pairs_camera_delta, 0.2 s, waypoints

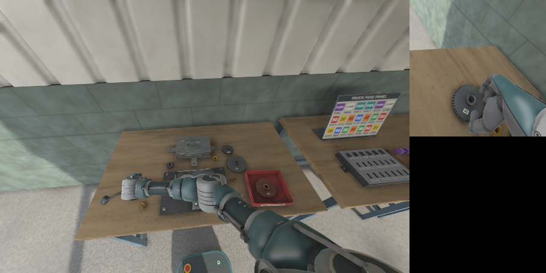R -366 277 721, -7 70 71, -54 -62 56, 28, tips 17 17 107, 16 76 108, 6 44 74, -10 40 66, -22 39 59. Base. Head -8 47. Camera 1570, 0 -68 -73

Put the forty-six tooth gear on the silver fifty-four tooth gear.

position x=-13 y=+9 z=+6 rotation rx=+0.3 ry=-1.3 rz=-0.8 grip=-1 thumb thumb_x=+0 thumb_y=+0 thumb_z=+0 index index_x=+0 index_y=+0 index_z=+0 middle middle_x=+0 middle_y=+0 middle_z=+1 ring ring_x=+0 ring_y=-1 ring_z=+0 little little_x=+0 little_y=-1 little_z=+0 | base forward=+0 left=+0 turn_left=+0.0
